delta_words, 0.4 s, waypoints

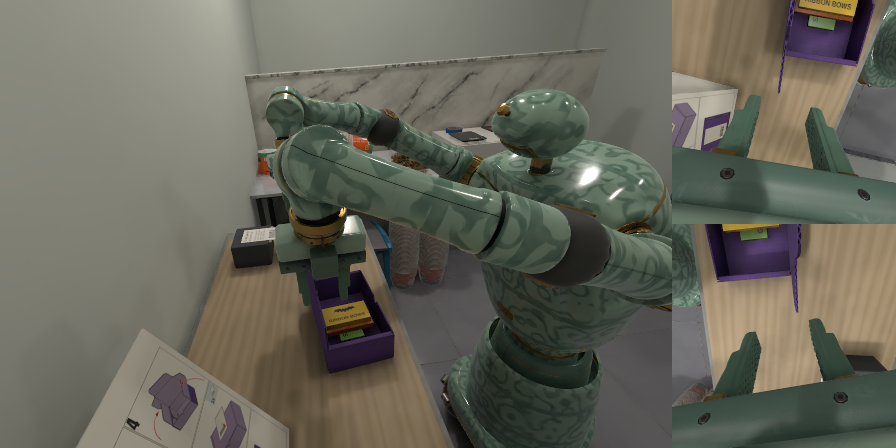R -101 309 682, 6 99 -14, -93 0 -37, 47. L -37 316 374, -3 99 16, 99 0 16, 44. Base. Camera 567, -3 47 88, 100 6 0

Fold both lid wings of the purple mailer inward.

R left 18 down 27 near 20 tipnear 1 cw 8 tipright 2 close 3 L left 9 down 18 away 8 tipaway 1 ccw 4 tipright 2 B500500500
